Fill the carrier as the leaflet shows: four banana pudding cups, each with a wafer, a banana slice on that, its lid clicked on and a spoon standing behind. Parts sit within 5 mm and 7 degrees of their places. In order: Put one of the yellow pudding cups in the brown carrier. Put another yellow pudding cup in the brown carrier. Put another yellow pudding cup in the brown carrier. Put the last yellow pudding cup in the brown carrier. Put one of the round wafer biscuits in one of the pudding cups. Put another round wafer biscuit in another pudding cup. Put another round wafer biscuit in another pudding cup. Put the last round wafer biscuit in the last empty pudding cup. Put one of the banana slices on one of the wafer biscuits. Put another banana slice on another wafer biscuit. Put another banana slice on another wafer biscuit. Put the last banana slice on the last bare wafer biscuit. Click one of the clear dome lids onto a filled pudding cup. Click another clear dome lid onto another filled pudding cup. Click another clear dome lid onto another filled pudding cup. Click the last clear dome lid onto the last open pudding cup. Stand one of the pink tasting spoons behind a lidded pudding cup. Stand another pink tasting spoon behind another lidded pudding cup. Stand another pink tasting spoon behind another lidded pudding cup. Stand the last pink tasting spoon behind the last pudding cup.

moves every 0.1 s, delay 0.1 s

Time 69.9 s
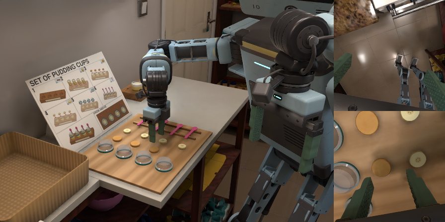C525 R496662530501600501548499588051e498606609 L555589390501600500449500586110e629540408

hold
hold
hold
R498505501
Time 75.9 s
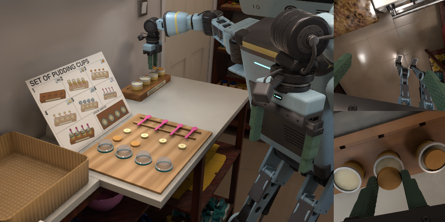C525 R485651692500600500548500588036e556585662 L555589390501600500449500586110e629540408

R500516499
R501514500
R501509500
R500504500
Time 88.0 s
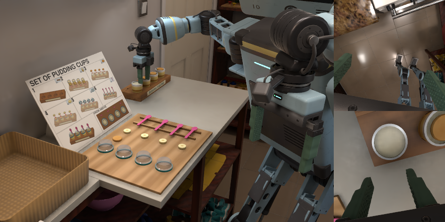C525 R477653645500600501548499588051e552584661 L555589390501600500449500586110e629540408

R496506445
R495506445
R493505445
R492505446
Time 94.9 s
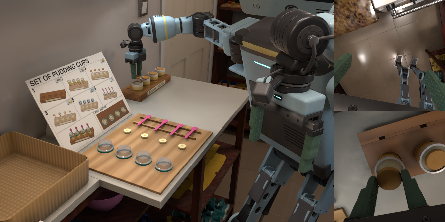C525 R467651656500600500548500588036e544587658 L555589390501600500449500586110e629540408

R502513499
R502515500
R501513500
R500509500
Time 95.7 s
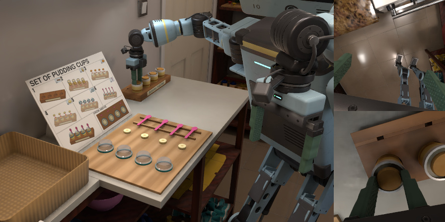C525 R468658656500600500548500588036e543587658 L555589390501600500449500586110e629540408

hold
hold
R500500500
R500494500
R500488498
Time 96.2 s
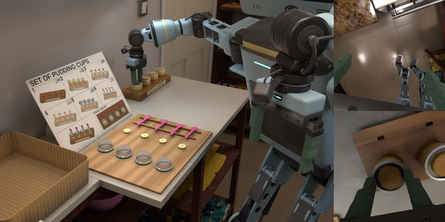C525 R468657656500600500548500588044e544587658 L555589390501600500449500586110e629540408

R503483489
R507483477
R511492465
R514501456
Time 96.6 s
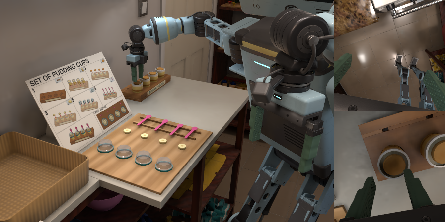C525 R470651649500600500548500588044e547585659 L555589390501600500449500586110e629540408

R516505451e503501501
R516505450499500500497e502504501
R516505450499500500497
R517504450
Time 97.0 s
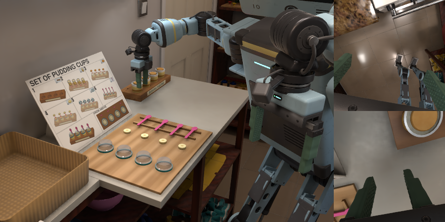C525 R477652631500600500548500588041e547586660 L555589390501600500449500586110e629540408

R518505450
R518505450
R518505451
R518505451
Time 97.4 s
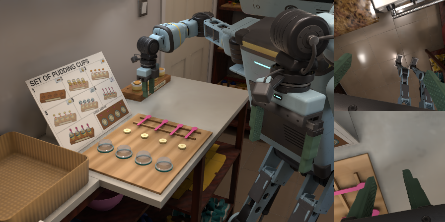C525 R485654609500600500548500588041e543586658 L555589390501600500449500586110e629540408

R519505451
R520505451
R520505452
R520505452
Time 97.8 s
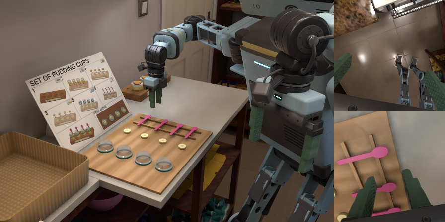C525 R494657588501600500548499588041e533590653 L555589390501600500449500586110e629540408

R520505451
R521505452499500501500
R521504452e465514467
R522504452
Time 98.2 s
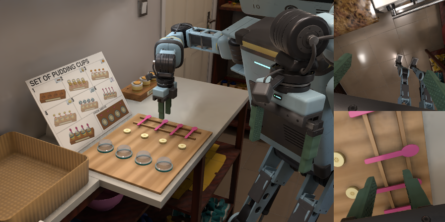C525 R504659567500600500548500588041e519597642 L555589390501600500449500586110e629540408

R522504452
R523505453
R521505456
R519504460e479512454
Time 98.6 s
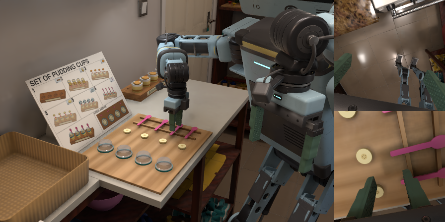C525 R514660546500600500548500588041e504604623 L555589390501600500449500586110e629540408

R514503471e486507465
R509502482
R504502493
R501500498
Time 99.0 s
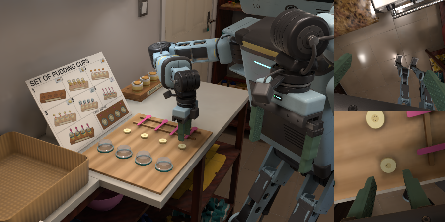C525 R521662533500600501548500588041e498609607 L555589390501600500449500586110e629540408

hold
hold
R498504502
R496510504
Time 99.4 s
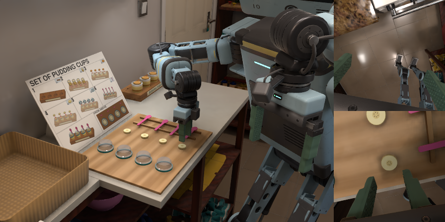C525 R521662533500600500548500588041e498609607 L555589390501600500449500586110e629540408

R496518505
R497522504
R498520503
R499514501
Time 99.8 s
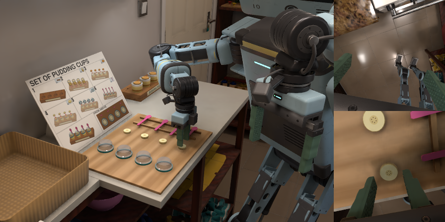C525 R520670535500600500548500588041e500612609 L555589390501600500449500586110e629540408

R500507500
hold
hold
R500500500500500500487
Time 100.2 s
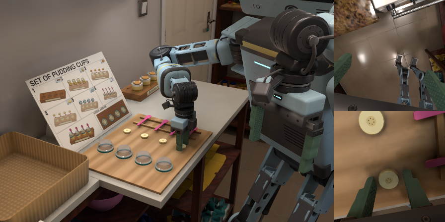C525 R519673535500600500548500588041e500613609 L555589390501600500449500586110e629540408

hold
hold
R500500500500500500497
hold
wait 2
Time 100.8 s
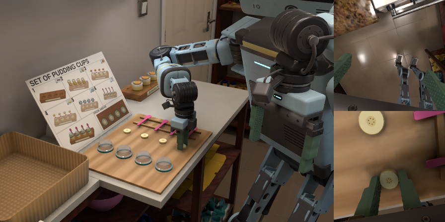C525 R519673535500600500548500588027e500613609 L555589390501600500449500586110e629540408

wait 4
R500493501
R499485503
R494477513
R490474526
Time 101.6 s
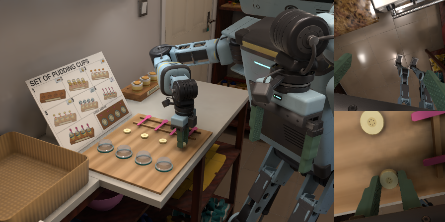C525 R519670535500600500548500588027e500612610 L555589390501600500449500586110e629540408

R486481539
R483491549
R483495552
R485496553
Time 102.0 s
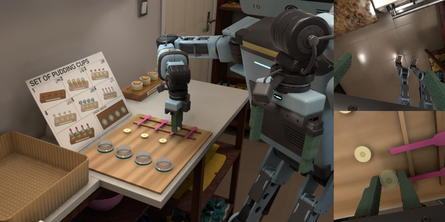C525 R513662551500600500548500588027e507603628 L555589390501600500449500586110e629540408

R487496553
R488496553501500500500
R489496554
R489496554
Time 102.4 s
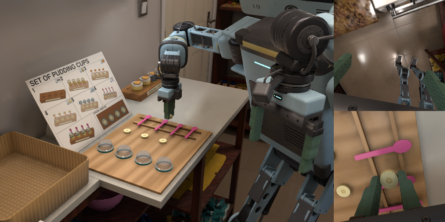C525 R506660574500600500548500588027e525594648 L555589390501600500449500586110e629540408

R491496554e546481523
R492496554e544486518
R493496554
R494497555
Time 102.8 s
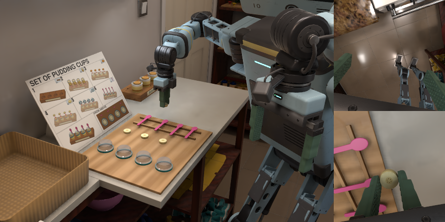C525 R501658597500600499548501588027e545585659 L555589390501600500449500586110e629540408

R494495555
R496496555e531492505
R497496554e526495503
R497496554e520495501
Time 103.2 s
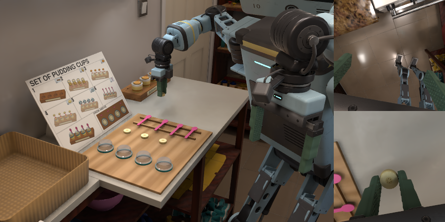C525 R498656625500600499548501588027e563579663 L555589390501600500449500586110e629540408

R497496555e517496501
R498496555501500499500e514499501
R498495555
R498496554
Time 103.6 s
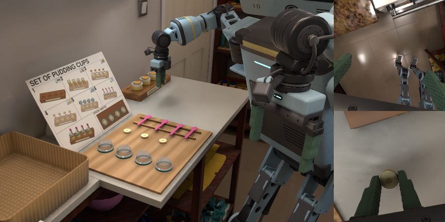C525 R496655646500600500548500588027e569578664 L555589390501600500449500586110e629540408

R499496554
R500496555
R501496555e497507501
R501497554
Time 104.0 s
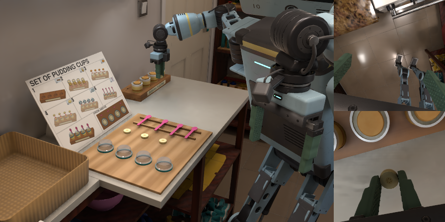C525 R495653673500600500548500588027e569579664 L555589390501600500449500586110e629540408

R500497554
R500497554
R500496551500500500500
R500497546
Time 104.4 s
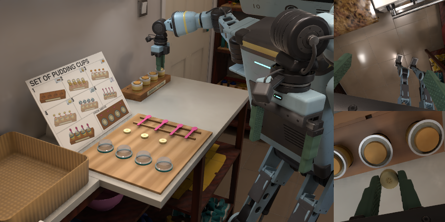C525 R495652694500600500548500588027e565582664 L555589390501600500449500586110e629540408

R500498534
R500499521
R500499509
hold
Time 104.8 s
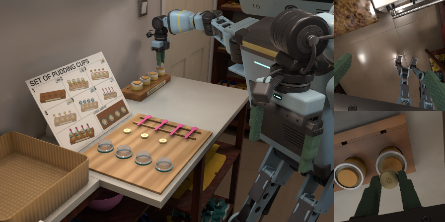C525 R495651709500600499548501588027e555585662 L555589390501600500449500586110e629540408

hold
hold
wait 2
R499500500
hold
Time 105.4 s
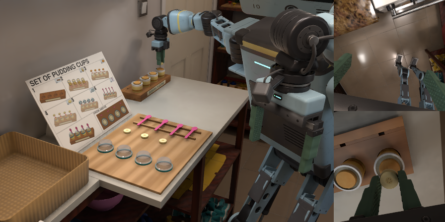C525 R495651710500600500548500588027e555585662 L555589390501600500449500586110e629540408

R499501500
hold
hold
hold
R500506500
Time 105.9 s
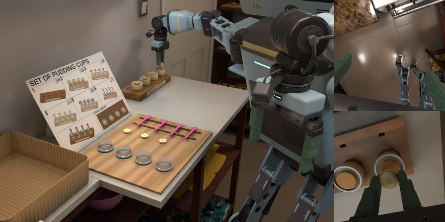C525 R494651710500600500548500588027e555586662 L555589390501600500449500586110e629540408

R500512501
R500513501
R500510500
R500505500
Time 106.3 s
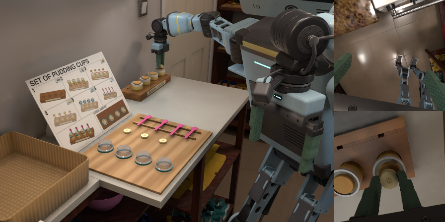C525 R494655710500600500548500588027e554587662 L555589390501600500449500586110e629540408

hold
hold
R500500500500500500511
hold
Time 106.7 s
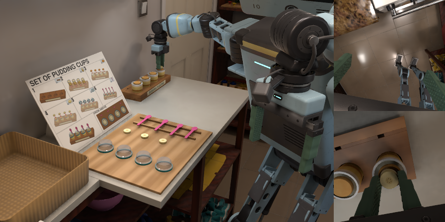C525 R494656710500600500548500588031e553587662 L555589390501600500449500586110e629540408

hold
hold
R500499500
R500493500
R500487498500500500504
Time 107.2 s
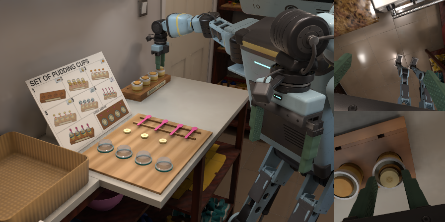C525 R494656710500600500548500588038e553587662 L555589390501600500449500586110e629540408

R500483490
R500482479
R501490465
R501500454
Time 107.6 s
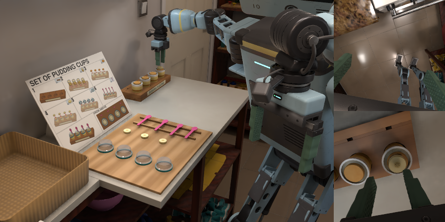C525 R495649701500600500548500588042e561582663 L555589390501600500449500586110e629540408

R501504449e526493501
R501505447e520495501
R501505447e515495500
R501505447e510496500
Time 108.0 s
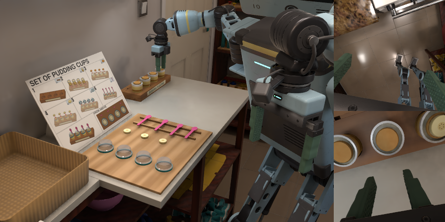C525 R496650681500600500548500588042e569580664 L555589390501600500449500586110e629540408

R501506447
R501505447
R501505448
R501505448
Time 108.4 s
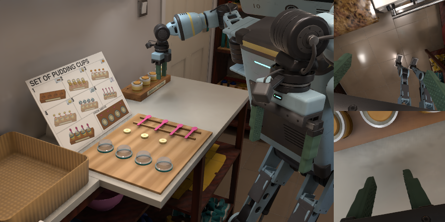C525 R497652658500600500548500588042e572577664 L555589390501600500449500586110e629540408

R501505448e492502500
R501505447e488504500
R501505448500500501500e484504499
R501505448e480505499
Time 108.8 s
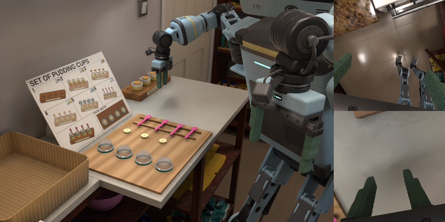C525 R498654635500600500548500588042e568578663 L555589390501600500449500586110e629540408

R501505448e475507498
R501504448e470509496
R501505448e467511495
R501505447e462513492
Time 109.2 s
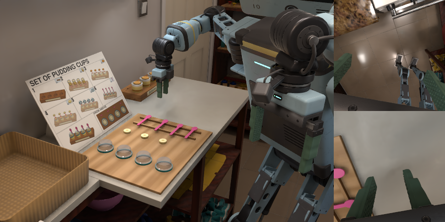C525 R500656612500600501548500588042e557580662 L555589390501600500449500586110e629540408

R501505447e460515490
R501505448e458517486
R501505448499500500500e456519481
R501505448
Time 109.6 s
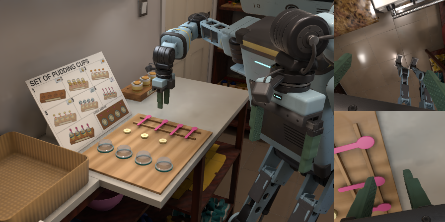C525 R501658589500600501548500588042e540587657 L555589390501600500449500586110e629540408

R501504448
R502504447
R502505447
R501505448
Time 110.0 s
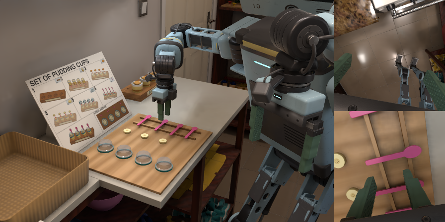C525 R502660563500600500548500588042e515598639 L555589390501600500449500586110e629540408

R501504451
R501504456
R501503468
R501502481
